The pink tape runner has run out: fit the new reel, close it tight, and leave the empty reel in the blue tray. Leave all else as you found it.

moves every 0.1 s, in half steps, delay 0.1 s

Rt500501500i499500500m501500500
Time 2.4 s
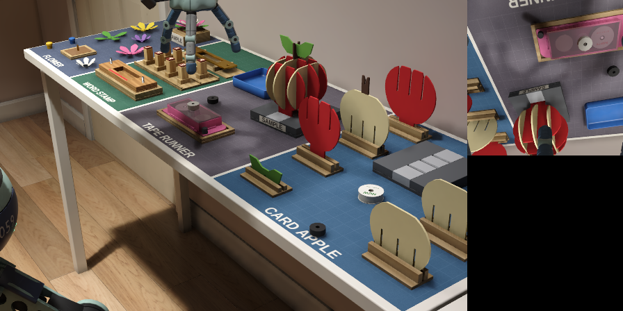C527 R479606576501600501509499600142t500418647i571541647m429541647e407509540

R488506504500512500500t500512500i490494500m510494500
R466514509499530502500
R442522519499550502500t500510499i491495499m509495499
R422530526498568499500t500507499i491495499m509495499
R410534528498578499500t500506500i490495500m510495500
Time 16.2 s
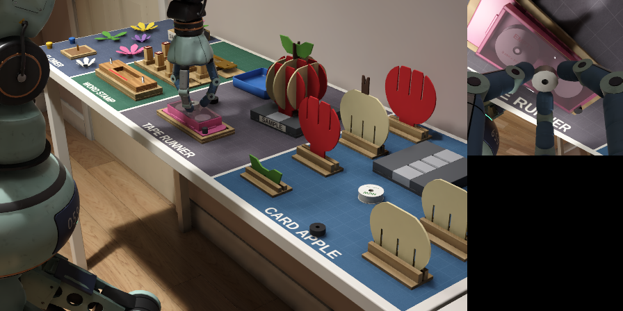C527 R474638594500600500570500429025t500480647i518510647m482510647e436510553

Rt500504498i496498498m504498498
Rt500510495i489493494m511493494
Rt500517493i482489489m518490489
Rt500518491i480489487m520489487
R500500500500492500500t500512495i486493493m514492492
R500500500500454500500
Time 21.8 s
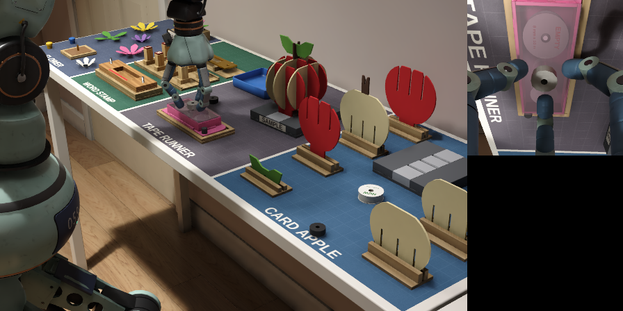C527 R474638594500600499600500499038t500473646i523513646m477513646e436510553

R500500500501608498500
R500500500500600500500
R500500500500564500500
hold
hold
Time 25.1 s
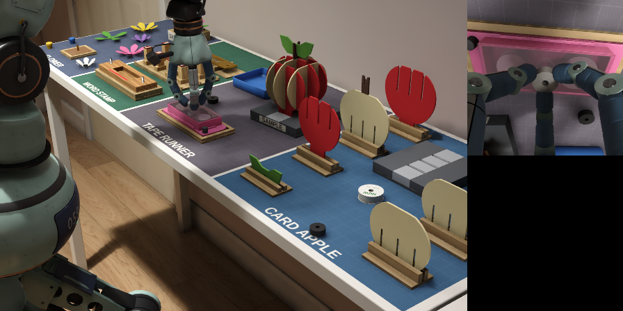C527 R474638594500600500475500597019t500482646i515508646m484508646e435510552

R500498500502388501500
R500498500502390501500m521490488
R500500500499388502500
R500500500499390502500
R500498500502388501500
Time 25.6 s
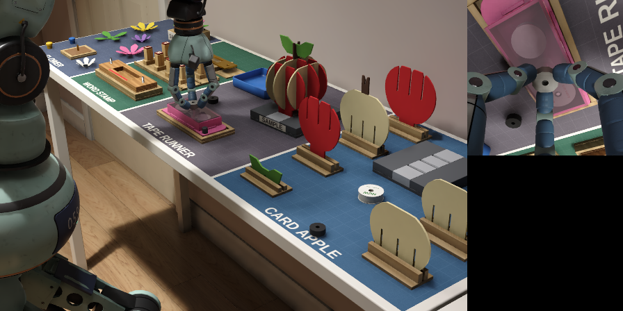C527 R474638594500600499404500527019t500482646i515508646m484509646e435510552

R500498500502390501500
R500500500500388500500
R499500502500414500500
R500498500500458500500
R500498500t500512494i483490490m518492490
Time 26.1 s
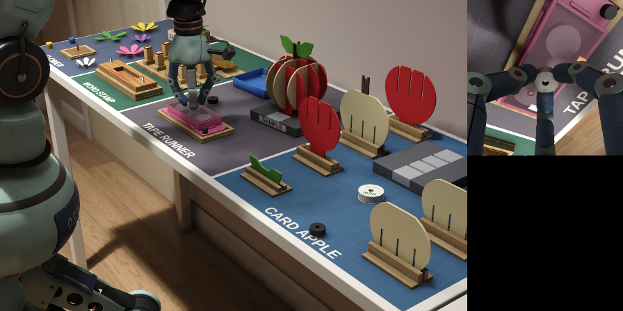C527 R474638594500600500419500442019t500483646i515508646m484509646e435510552

Rt500510495i486492492m516494492
hold
hold
R500500500500504500500t500505498i492496497m508496497
R500500500500508500500t500500501i499500500m500499500
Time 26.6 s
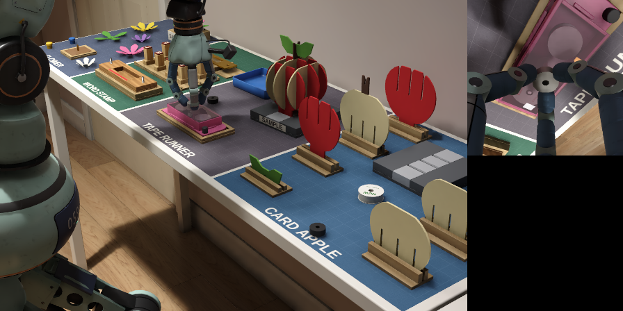C527 R474638594500600500419500441019t500482646i516508646m485510646e435510552

R500500500500514500500t500498500i501501500m498500500
R500500500500524500500t500496500i503502500m496501500
R500500500500556500500t500492499i507505499m493503499
R500500500500588500500i507506499
R500500500500604500500t500496500i504504500m496502500
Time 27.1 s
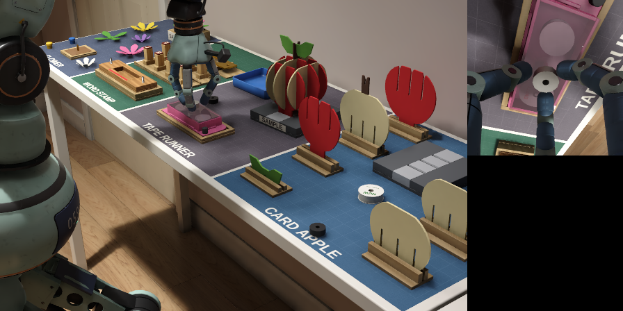C527 R474638594500600500404500470032t500476646i521511646m480512646e435510552

R500500500498608499500
R500500500498606499500
R500500500500606500500
R500500500501610498500
R500500500498610499500
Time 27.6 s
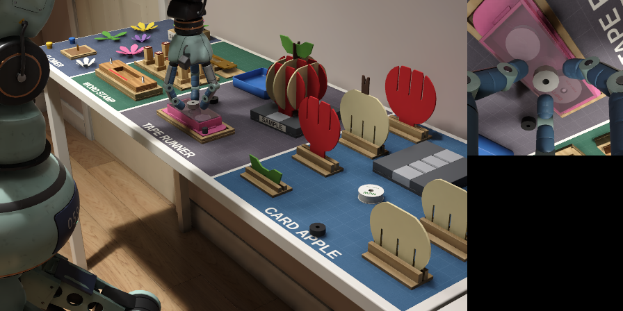C527 R474638594500600500423500564038t500473646i524514647m477514646e435510552

R498500499498610499500
R500500500498608499500
R500500500501608498500
R500500500501610498500
R500500500500608500500
